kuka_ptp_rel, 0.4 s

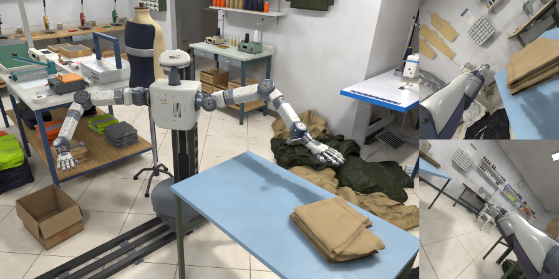R joints 89 74 -121 80 24 36 58, 602 -406 744, 48 39 -79, 61 51 61, 30, tips 56 104 75, 27 144 97, 4 154 102, -17 142 101, -40 124 84. L joints 9 109 -44 71 38 -14 86, 433 864 859, 27 38 -88, -61 -64 -47, 29, tips 55 -104 75, 27 -141 100, 4 -153 102, -18 -145 98, -40 -123 85. Torso joints 507. Base. Camera 1896 626 1725, -87 -19 -46, -22 98 0

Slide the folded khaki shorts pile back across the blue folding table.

R: PTP_REL {A1 0.04, A2 0.04, A3 0.00, A4 0.07, A5 -0.03, A6 -0.03, A7 0.00}
R: GRIP(30.2)
L: PTP_REL {A1 -9.44, A2 -8.93, A3 14.23, A4 -7.89, A5 2.49, A6 -6.01, A7 -9.77}
